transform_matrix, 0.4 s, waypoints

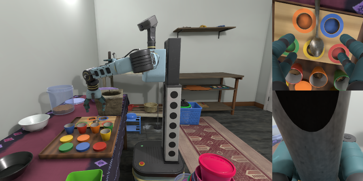R 525 -322 1076, 95 31 -5, 31 -95 0, 0, tips 19 12 115, 19 -17 84, -19 -20 80, -19 10 103. L 411 325 817, 6 -26 -96, -98 -22 0, 72, tips 19 43 131, 19 -45 131, -19 -46 132, -19 45 132. Base. Camera 118 1118 1106, 5 -97 -22, -100 -5 -2
right matrix: 0.045 0.309 0.950 0.525 0.016 -0.951 0.308 -0.322 0.999 0.001 -0.048 1.076; gripper: 0.000; thumb: 0.019 0.012 0.115; index: 0.019 -0.017 0.084; middle: -0.019 -0.020 0.080; ring: -0.019 0.010 0.103
left matrix: 0.208 -0.976 0.062 0.411 -0.940 -0.217 -0.263 0.325 0.270 -0.004 -0.963 0.817; gripper: 0.072; thumb: 0.019 0.043 0.131; index: 0.019 -0.045 0.131; middle: -0.019 -0.046 0.132; ring: -0.019 0.045 0.132
base: 0.000 0.000 0.000

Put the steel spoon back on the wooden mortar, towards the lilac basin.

right matrix: 0.064 0.307 0.950 0.525 0.026 -0.952 0.306 -0.321 0.998 0.005 -0.069 1.077; thumb: 0.019 0.026 0.103; index: 0.019 -0.021 0.085; middle: -0.019 -0.022 0.085; ring: -0.019 0.017 0.092
left matrix: 0.214 -0.976 0.024 0.408 -0.972 -0.216 -0.094 0.333 0.097 -0.003 -0.995 0.805; gripper: 0.058; thumb: 0.019 0.037 0.131; index: 0.019 -0.038 0.131; middle: -0.019 -0.037 0.132; ring: -0.019 0.037 0.132
